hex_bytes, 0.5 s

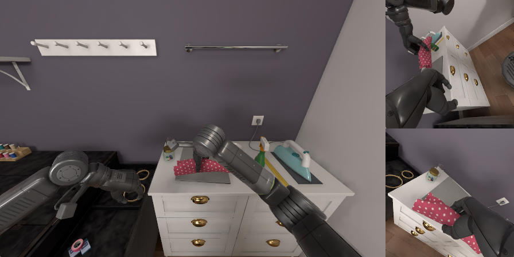R 22 381 411, 0 100 1, -7 -1 100, 25, tips 18 32 125, 21 72 126, 4 71 125, -13 68 122, -28 75 109. L -216 428 299, -5 98 17, -96 0 -28, 17, tips 15 -24 124, 15 -69 125, 6 -43 74, -10 -40 66, -22 -40 60. Base. Camera 821, 0 44 90, 100 0 0

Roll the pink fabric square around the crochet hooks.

808802801800800800C048008008008008008008008008008008008008008008007FD807803800800800D2880080080080080080080080080080080080080080080091A81F7F8
